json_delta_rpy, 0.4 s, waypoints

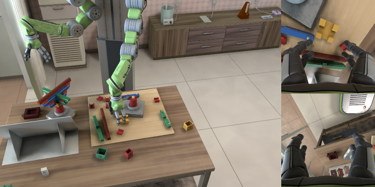R 300 -437 1016, 0 0 -100, 0 100 0, 126, tips 18 -74 147, 18 74 147, -18 74 147, -18 -74 147. L 608 167 859, 0 0 -100, 81 58 0, 82, tips 18 49 146, 18 -49 147, -18 -49 147, -18 49 146. Base. Camera 1654 458 1937, -76 -11 -64, -15 99 0

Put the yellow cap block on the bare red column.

{"right": {"position": {"x": -0.1, "y": -0.1, "z": 0.0}, "rotation": {"roll": 0.1, "pitch": 0.0, "yaw": 0.0}, "index": {"index_x": 0.0, "index_y": -0.1, "index_z": 0.0}, "middle": {"middle_x": 0.0, "middle_y": -0.1, "middle_z": 0.0}}, "left": {"position": {"x": -5.4, "y": 5.3, "z": 0.0}, "rotation": {"roll": 0.2, "pitch": 0.1, "yaw": 25.7}, "thumb": {"thumb_x": 0.0, "thumb_y": 0.1, "thumb_z": 0.0}, "index": {"index_x": 0.0, "index_y": -0.3, "index_z": -0.4}, "middle": {"middle_x": 0.0, "middle_y": -0.3, "middle_z": -0.4}, "ring": {"ring_x": 0.0, "ring_y": 0.3, "ring_z": -0.4}}, "base": {"forward": 0.0, "left": -0.1, "turn_left": 0.0}}
